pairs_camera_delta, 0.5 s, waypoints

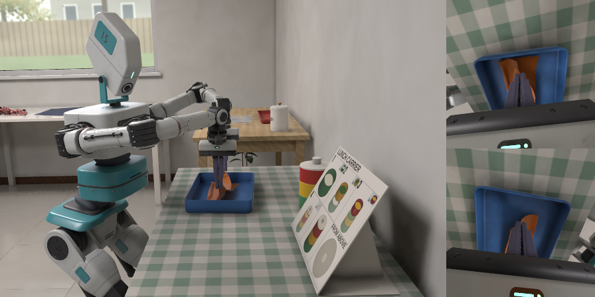R -15 132 1623, 3 95 31, -100 1 7, 2. L 4 82 1852, 3 99 11, 100 -2 -8, 2. Base. Camera 571, -3 -98 -22

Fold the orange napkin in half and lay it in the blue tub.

R: position x=-11 y=-9 z=+4 rotation rx=+0.0 ry=+0.0 rz=+0.1 grip=-2 | L: position x=-53 y=-54 z=-9 rotation rx=+0.2 ry=+0.0 rz=+0.4 grip=-1 | base forward=+0 left=+0 turn_left=+0.0
